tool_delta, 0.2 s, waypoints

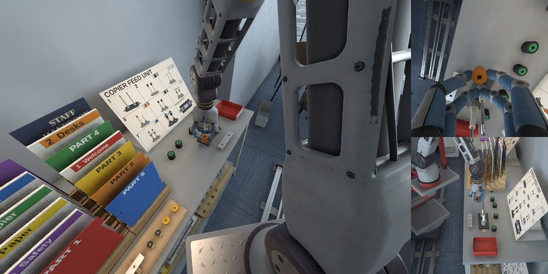R -1 462 441, 0 100 1, -99 0 14, 20, tips 18 -18 146, 18 18 146, -18 6 142, -18 -6 142. Head -9 47. Camera 574, 0 73 68, 100 0 0

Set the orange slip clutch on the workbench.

R517498552500500500485t500510497i500485495m500497499r500503499 E499500
